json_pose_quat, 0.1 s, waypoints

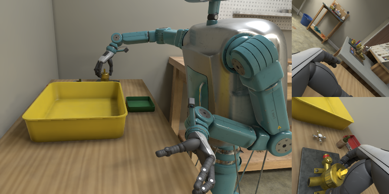R 510 -528 72, -1 -1 -100, 82 57 -1, 60, tips 16 9 124, 21 84 126, 4 84 125. L 362 399 78, 88 46 -13, 47 -87 17, 96, tips 15 12 123, 21 -106 124, 4 -106 125. Base. Camera 522 797 390, -18 -93 -33, -98 18 4
{"right": {"position": [0.510, -0.528, 0.072], "rotation": [0.002, -0.462, -0.887, 0.005], "gripper": 0.060, "thumb": [0.016, 0.009, 0.124], "index": [0.021, 0.084, 0.126], "middle": [0.004, 0.084, 0.125]}, "left": {"position": [0.362, 0.399, 0.078], "rotation": [0.102, -0.712, -0.239, -0.653], "gripper": 0.096, "thumb": [0.015, 0.012, 0.123], "index": [0.021, -0.106, 0.124], "middle": [0.004, -0.106, 0.125]}, "base": [0.000, 0.000, 0.000]}

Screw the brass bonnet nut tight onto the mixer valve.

{"right": {"rotation": [-0.002, -0.089, -0.996, 0.003], "thumb": [0.015, 0.009, 0.124], "index": [0.021, 0.085, 0.126], "middle": [0.003, 0.084, 0.125]}, "left": {"position": [0.362, 0.400, 0.078], "rotation": [0.102, -0.711, -0.239, -0.653]}}
